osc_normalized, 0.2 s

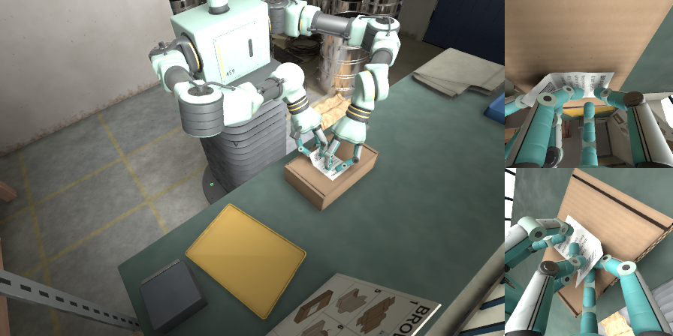R 492 5 875, 53 8 -84, -85 -1 -53, 6, tips 0 -13 146, 10 6 145, -7 5 145. L 554 2 872, 9 -50 -86, 87 46 -18, 19, tips 0 17 146, 14 -10 145, -16 -9 146. Base. Camera 838 -431 1503, -54 31 -78, 59 80 -10

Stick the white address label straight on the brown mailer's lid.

[0.000, 0.000, 0.000, 0.000, 0.000, 0.000, 0.68, 0.000, -0.015, 0.000, 0.011, 0.006, 0.003, -0.042, 0.022, 0.005, 0.000, 0.000, 0.000, 0.000, 0.000, 0.000, 0.65, 0.000, 0.000, 0.000, 0.011, 0.000, 0.001, 0.000, 0.000, 0.000, 0.000, 0.000, 0.000]
